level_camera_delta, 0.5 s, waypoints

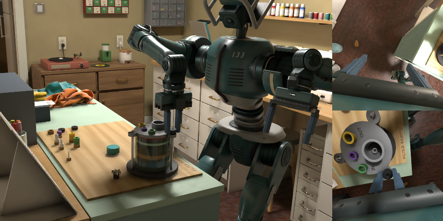R 30 409 1237, -1 100 1, 87 0 50, 26. L 335 355 1051, -25 94 -24, -69 0 72, 110. Base. Camera 575, 1 27 96, 100 -2 0

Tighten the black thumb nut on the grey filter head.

R500500500498634502492 L500500500
